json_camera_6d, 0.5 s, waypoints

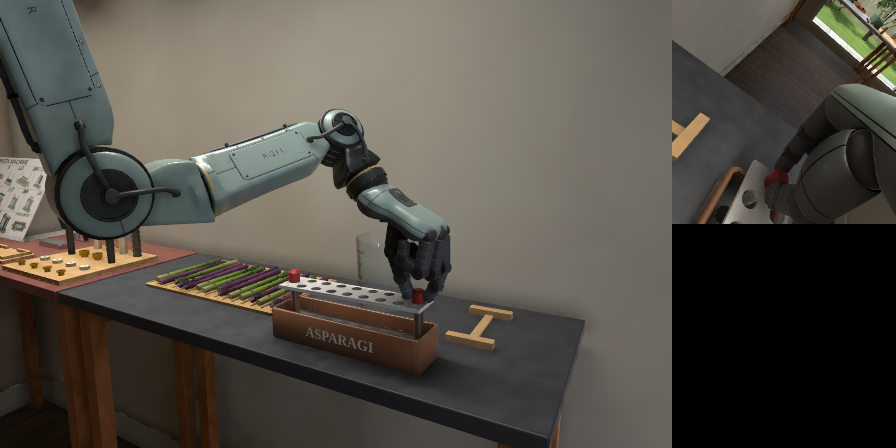R 123 99 736, 4 99 17, 85 6 -53, 3, tips 20 42 148, 21 74 149, 8 54 76, -13 51 68. Base. Camera 354, 0 -98 -18
{"arm": {"position": [0.123, 0.099, 0.736], "rotation": [0.529, -0.161, 0.833, 0.848, 0.058, -0.527], "gripper": 0.003, "thumb": [0.020, 0.042, 0.148], "index": [0.021, 0.074, 0.149], "middle": [0.008, 0.054, 0.076], "ring": [-0.013, 0.051, 0.068]}, "base": [0.000, 0.000, 0.000]}

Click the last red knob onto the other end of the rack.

{"arm": {"position": [0.123, 0.102, 0.737], "rotation": [0.528, -0.162, 0.834, 0.848, 0.059, -0.526], "gripper": 0.000, "thumb": [0.023, 0.071, 0.136], "index": [0.026, 0.046, 0.138], "middle": [0.008, 0.054, 0.076], "ring": [-0.013, 0.051, 0.068]}, "base": [0.000, 0.000, 0.000]}
